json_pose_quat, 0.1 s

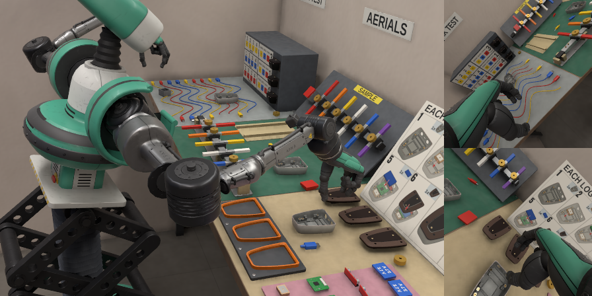R 501 -423 84, 0 1 -100, 100 3 0, 51, tips 15 14 124, 24 79 125, 6 80 125, -10 40 66, -21 39 59. L 399 500 173, 0 1 -100, -90 43 0, 50, tips 15 -14 125, 24 -79 125, 7 -80 125, -10 -40 66, -21 -39 59. Base. Camera -244 -1181 670, 45 79 -42, 88 -48 4
{"right": {"position": [0.501, -0.423, 0.084], "rotation": [0.005, -0.697, -0.717, -0.003], "gripper": 0.051, "thumb": [0.015, 0.014, 0.124], "index": [0.024, 0.079, 0.125], "middle": [0.006, 0.080, 0.125], "ring": [-0.010, 0.040, 0.066], "little": [-0.021, 0.039, 0.059]}, "left": {"position": [0.399, 0.500, 0.173], "rotation": [0.001, -0.534, 0.845, 0.003], "gripper": 0.050, "thumb": [0.015, -0.014, 0.125], "index": [0.024, -0.079, 0.125], "middle": [0.007, -0.080, 0.125], "ring": [-0.010, -0.040, 0.066], "little": [-0.021, -0.039, 0.059]}, "base": [0.000, 0.000, 0.000]}

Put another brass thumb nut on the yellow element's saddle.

{"right": {"position": [0.509, -0.478, 0.081], "rotation": [0.000, -0.681, -0.732, 0.000], "middle": [0.006, 0.079, 0.125], "ring": [-0.010, 0.041, 0.066]}, "left": {"little": [-0.021, -0.039, 0.060]}}
